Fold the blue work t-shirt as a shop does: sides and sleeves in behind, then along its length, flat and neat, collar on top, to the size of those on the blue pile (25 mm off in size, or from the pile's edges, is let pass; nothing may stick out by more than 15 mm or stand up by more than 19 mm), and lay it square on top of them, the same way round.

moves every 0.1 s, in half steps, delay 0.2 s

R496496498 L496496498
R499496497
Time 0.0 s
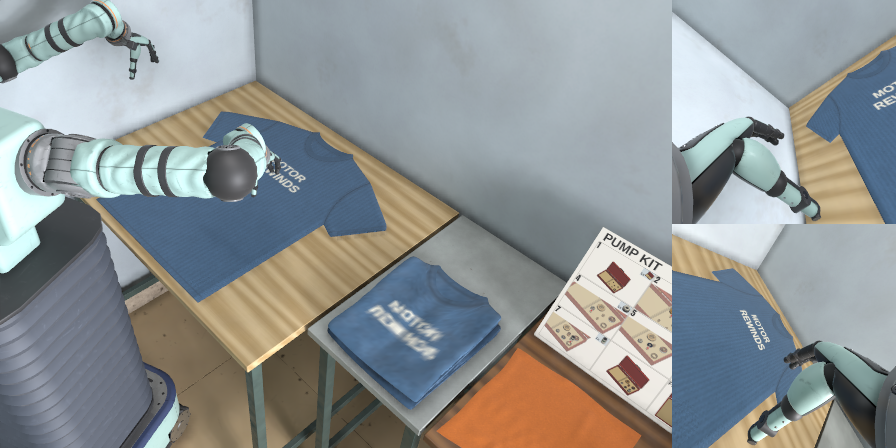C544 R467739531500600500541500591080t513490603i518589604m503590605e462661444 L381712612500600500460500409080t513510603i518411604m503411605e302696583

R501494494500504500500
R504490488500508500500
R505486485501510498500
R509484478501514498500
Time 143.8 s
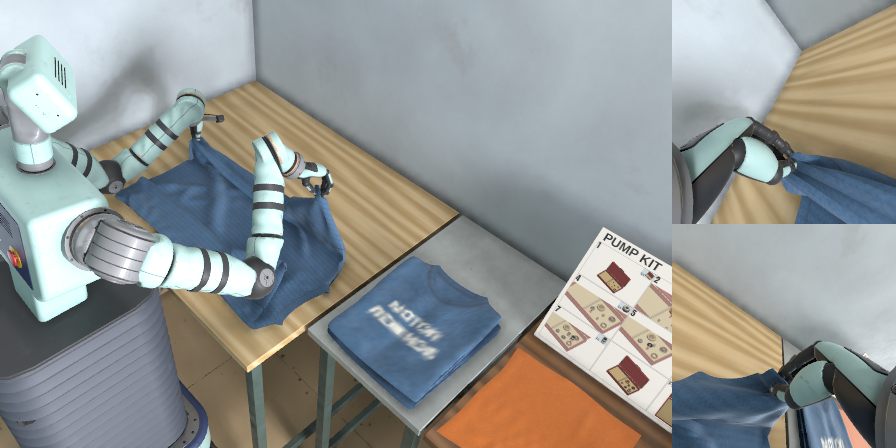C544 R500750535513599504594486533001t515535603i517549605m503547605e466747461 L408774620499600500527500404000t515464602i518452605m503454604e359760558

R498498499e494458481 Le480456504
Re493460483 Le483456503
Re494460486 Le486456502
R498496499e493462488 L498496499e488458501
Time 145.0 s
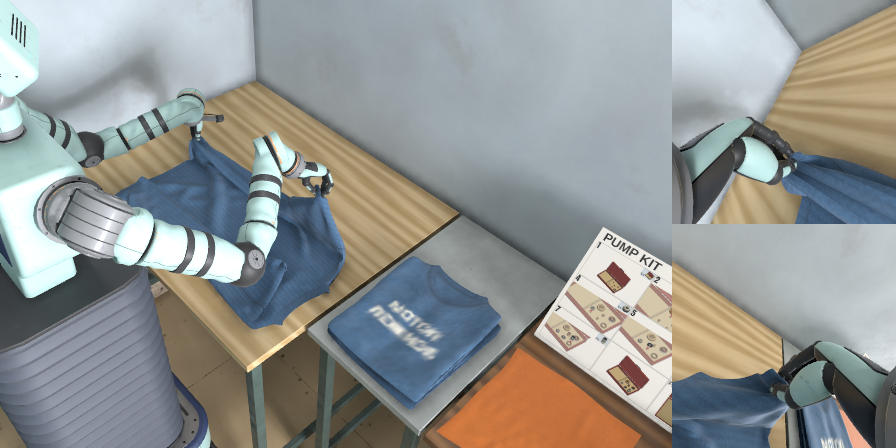C544 R500750535513599504594486533001t515535603i517549605m503547605e462728453 L408774620499600500527500404000t515464602i518452605m503454604e351740558

R496494498
hold
hold
hold
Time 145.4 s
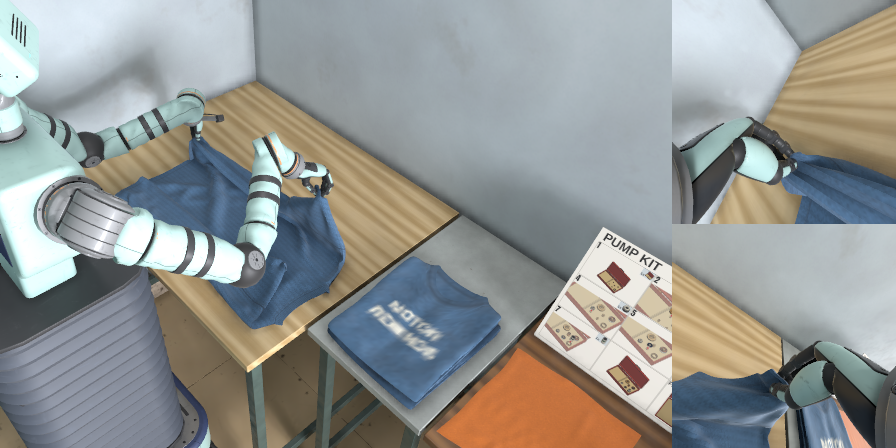C544 R499750535514599505593486533001t515535603i517549605m503547605e462729453 L408774620499600500527500404000t515464602i518452605m503454604e351740558

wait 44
R497496496500502500500
R493498492499502502500 L495498496
R486498487499504502500 L495498493
R482498482499506502500 L493496492500498500500
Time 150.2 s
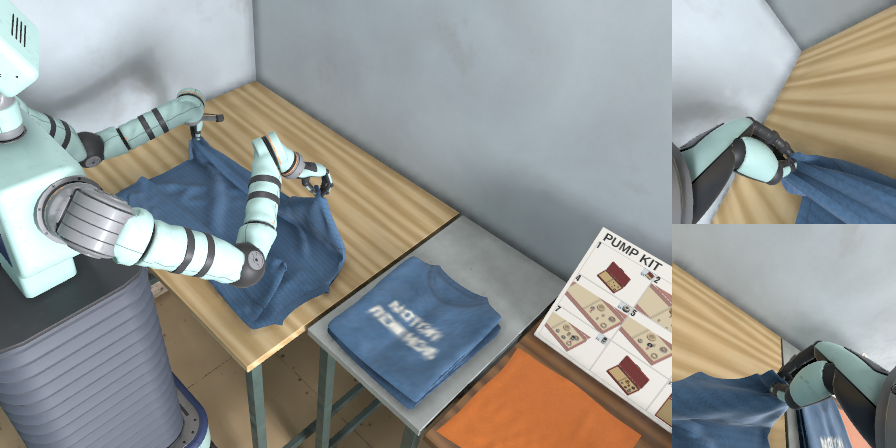C544 R499750535513599504594486532001t515535603i517549605m503547605e462729453 L408773620499600500527500404000t515464602i518452605m503454604e351740558

R477502478500508504500 L489498490
R473506473499508506500 L487500489499496497500
R468508469497510505500 L485500486
R466510465497514505500 L485500486500496500500
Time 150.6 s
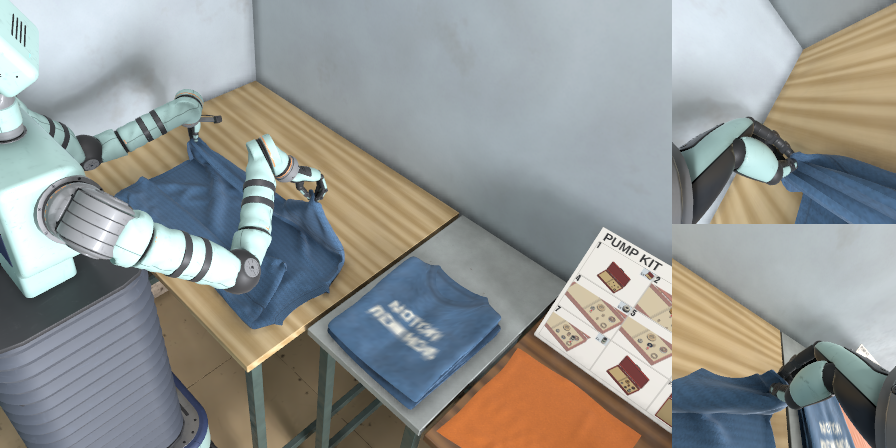C544 R494751530510599503596489527001t515535603i517549605m503547605e459733451 L406774618500600500529500404000t515464602i518452605m503454604e350742555

R464514464498514508500e473530491 L483504485
R463518462498514508500e469530491 L483504485500496500500
R461520461497516510500e459534493 L483504485500494500500
R461524461496518509500e456532494 L484506483500494500500
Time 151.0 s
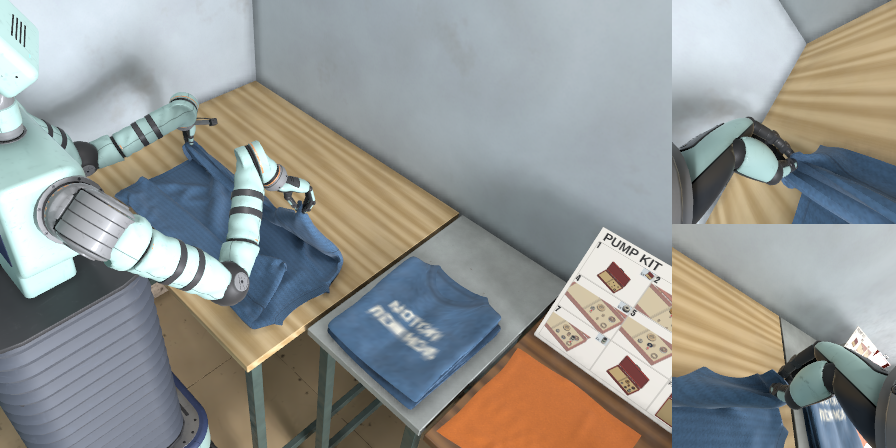C544 R487754523506600502598494518001t515535603i517549605m503547605e454739449 L403775615500600500531500405000t515464602i518452605m503454604e348745553

R462528464497518505500i500487495e455532491 L484508483500496500500
R464530464498516504500 L483510485500494500500
R466534465499516502500 L485510486500494500500
R467536468499516502500 L486512487499494502500
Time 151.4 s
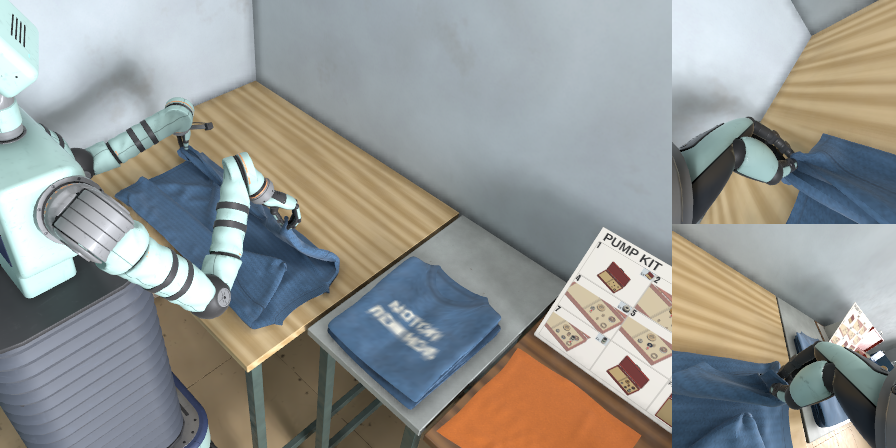C544 R479760514501600500600499505001t514535603i517549605m503548605e444746446 L400777612501600500535500406000t515464602i518452605m503454604e346747550

R469538472497514501500 L486512487500494500500
R471542472498514499500 L486514487500496500500
R475542474500512500500e482512473 L489514490500496500500
R477540478500512500500e487508476 L491514491500496500500
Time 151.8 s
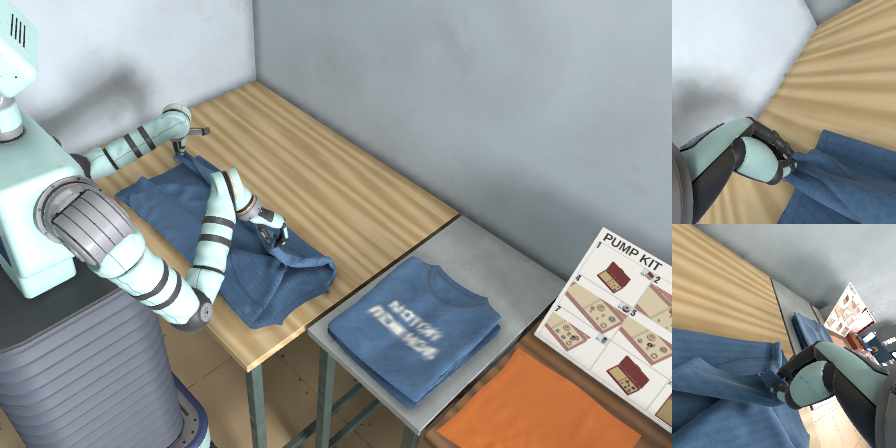C544 R472770507500600500600500492001t514535603i517549605m503548605e433753440 L396781609500600500540499408000t515464602i518452605m503454604e344750546

R482536482500510500500 L491512491500496500500
R485532486500508500500t501515494 L493510492500496500500
R486526487500508500500 L495508493500496500500
R489520490500506500500 L495506496
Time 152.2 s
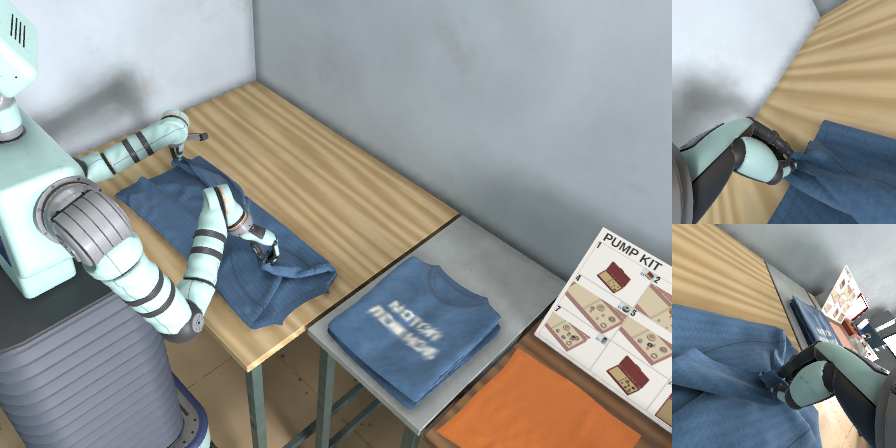C544 R468779503500600500599500485001t514535603i517549605m503548605e430755435 L395784607500600500543499410000t515464602i518452605m503454604e343751544

R493514492500504500500m501494497 L495504496
R495506496i500486494
L498500499
R498498499 L498498499
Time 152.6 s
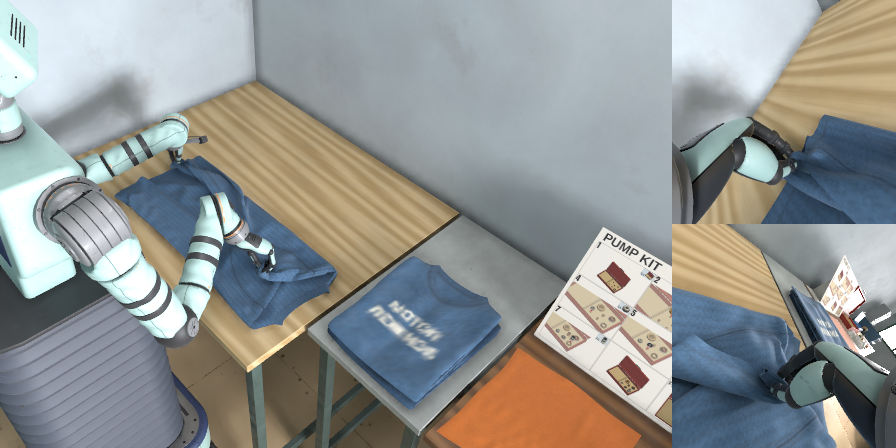C544 R466783501500600500598500481001t514535603i517549605m503548605e429755434 L394786606500600500544499410000t515464602i518452605m503454604e343751543

Rt500516493i498486495
hold
hold
hold
Ri499486494
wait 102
R497498496500502500500
R498500495500504500500 L496498498
